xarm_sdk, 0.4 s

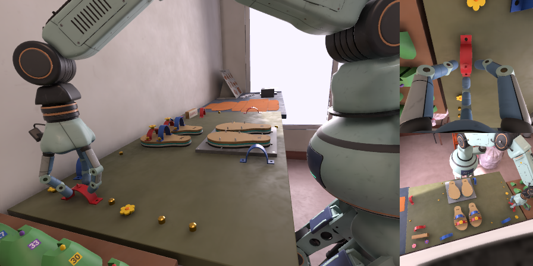R 550 292 37, 0 1 -100, -48 -88 -1, 37, tips 0 -27 146, 23 13 147, -23 13 147. Base. Camera 161 571 254, 33 -90 -29, -94 -32 -8
arm.set_servo_cartesian([549.8, 292.1, 37.2, -179.7, 0.0, -28.6])
arm.set_gripper_position(220)
arm.move_thumb(0.0, -26.5, 146.3)
arm.move_index(23.0, 13.1, 146.6)
arm.move_middle(-22.9, 12.8, 146.6)
base.move(0.0, 0.0, 0.0)

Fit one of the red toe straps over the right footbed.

arm.set_servo_cartesian([549.7, 292.4, 36.9, -179.8, -0.1, -28.7])
arm.set_gripper_position(167)
arm.move_thumb(0.0, -22.5, 146.3)
arm.move_index(19.0, 11.1, 146.6)
arm.move_middle(-17.9, 10.8, 146.6)
